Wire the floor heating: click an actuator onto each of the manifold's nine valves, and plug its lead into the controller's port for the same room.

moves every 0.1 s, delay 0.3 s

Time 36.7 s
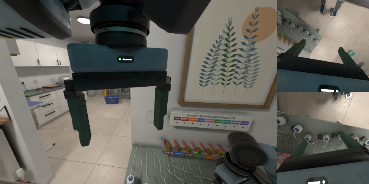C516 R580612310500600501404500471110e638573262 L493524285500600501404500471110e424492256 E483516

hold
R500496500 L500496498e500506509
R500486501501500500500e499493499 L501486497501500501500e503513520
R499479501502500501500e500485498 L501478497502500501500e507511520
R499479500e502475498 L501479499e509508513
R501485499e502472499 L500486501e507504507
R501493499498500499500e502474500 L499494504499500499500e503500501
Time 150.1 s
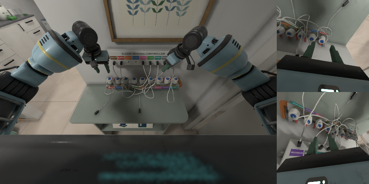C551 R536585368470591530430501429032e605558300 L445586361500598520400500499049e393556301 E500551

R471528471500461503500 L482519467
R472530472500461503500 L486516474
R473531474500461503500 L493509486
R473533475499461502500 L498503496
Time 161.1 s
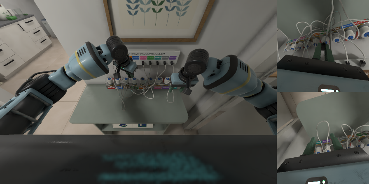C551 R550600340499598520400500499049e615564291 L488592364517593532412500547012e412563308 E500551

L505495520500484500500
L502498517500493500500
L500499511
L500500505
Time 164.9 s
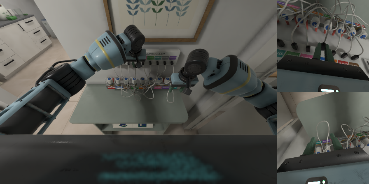C551 R550600340499598520400500499049e615564291 L493586380500591541400500499012e433555313 E500551

hold
hold
L501500509
L501500518
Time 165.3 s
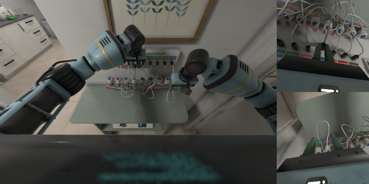C551 R550600340499598520400500499049e615564291 L493586380500591541400500499012e433555313 E500551

L501500519501500500500
L500500517
L501501515
L501500516
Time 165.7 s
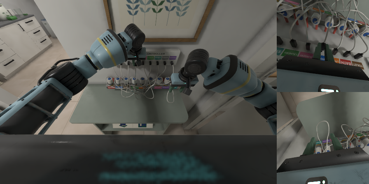C551 R550600340499598520400500499049e615564291 L493586385500591540400500499012e436554313 E500551

L501501514
hold
hold
hold
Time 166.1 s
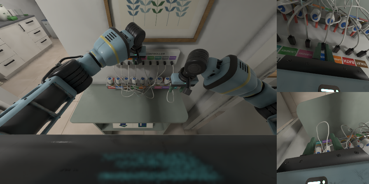C550 R550599340499598520400500499049e615564292 L493586389499592539400499500012e441552314 E500551

hold
hold
L500500507
L500500500
L500500499
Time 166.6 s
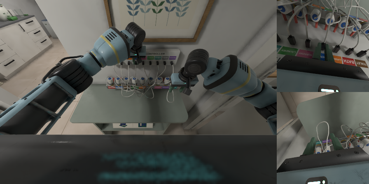C550 R550599340499598520400500499049e615564292 L493586389499592539400499500012e441551314 E500551

hold
hold
hold
R515500494500500500538 L500499499500500500515
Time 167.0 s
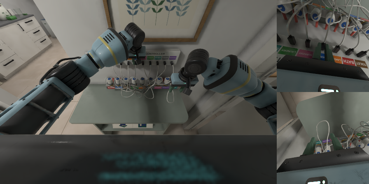C551 R550600340499598520400500499049e615564290 L493586387499591541400500499012e438553312 E500551

R530500487
R541500482
R545501480 L501498498
R546501480 L499489494e495492501
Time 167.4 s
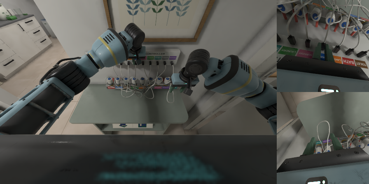C551 R553600338499598520400500499051e617564288 L493586387500591541400500499014e438553312 E500551

R545500480 L497479488499500500540
R539499483 L488481482499500500540
R531501486 L478492477498500500540
R517500493 L467502473496500500532
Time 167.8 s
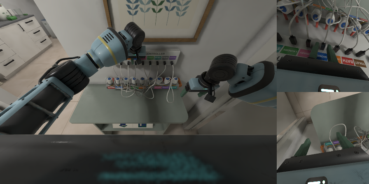C551 R569600332499598520400499499087e631560272 L493585387500591541400500499027e437552313 E500551

L460509469496500500500
L456513467496500500500
R500500500 L456513466496500500500
L457513467496500500500e454511482
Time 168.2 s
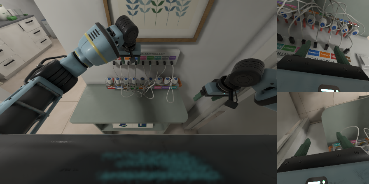C550 R585600325499598520400500499087e639554259 L486579378500592540400500499078e424553312 E500551

L458514467496500500500
L457514468495499500500
L456513468495499501500
L457513468496500501500
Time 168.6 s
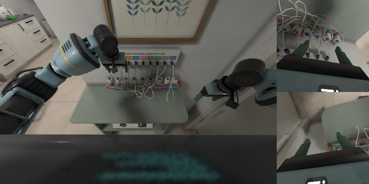C551 R585600325499598520400500499087e639554258 L466585362500594534400500500088e403560305 E500551

L458513467496500500500
L457513467496500500500
L457513468496500500500
L458513468496500500500
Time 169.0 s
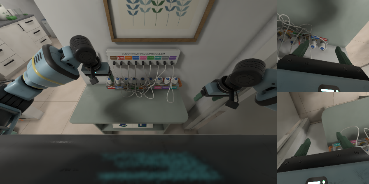C551 R585600325499598520400500499087e639554258 L447590348500596529400500499088e385564293 E500551

L459512469496500500500
L465510473496500500500
L472508479
L484505488
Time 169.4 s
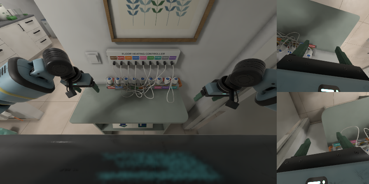C551 R585600325499598520400500499087e639554258 L430595335500597524400500499088e368563275 E500551

hold
hold
hold
hold
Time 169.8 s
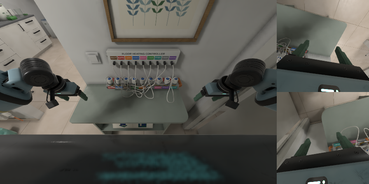C550 R585600325499598520400500499087e639554259 L416600324500598521400500499088e359559261 E500551

hold
hold
hold
hold
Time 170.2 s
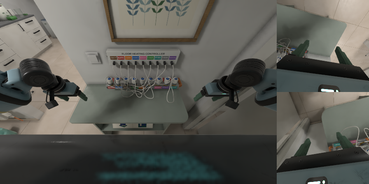C551 R585600325499598520400500499087e639554259 L416600324500598520400500499088e359559261 E500551

hold
hold
hold
hold
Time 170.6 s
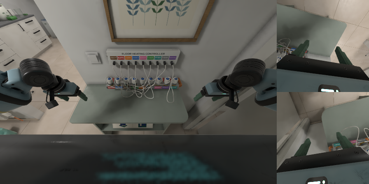C551 R585600325499598520400500499087e639554259 L416600324500598520400500499088e359559261 E500551

hold
hold
hold
hold
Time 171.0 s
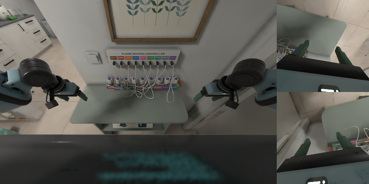C551 R585600325499598520400500499087e639554259 L416600324500598520400500499088e359559261 E500551

done
